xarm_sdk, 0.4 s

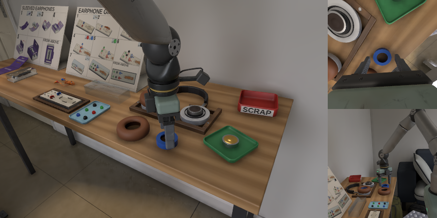R 394 -364 30, 0 0 -100, -75 -67 0, 72. Camera 29 -608 374, 70 48 -53, 53 -84 -6
arm.set_servo_cartesian([394.2, -364.2, 29.6, 179.8, -0.2, -48.2])
arm.set_gripper_position(554)

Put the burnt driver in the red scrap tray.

arm.set_servo_cartesian([444.0, -370.5, 70.5, 180.0, 0.1, -50.6])
arm.set_gripper_position(445)
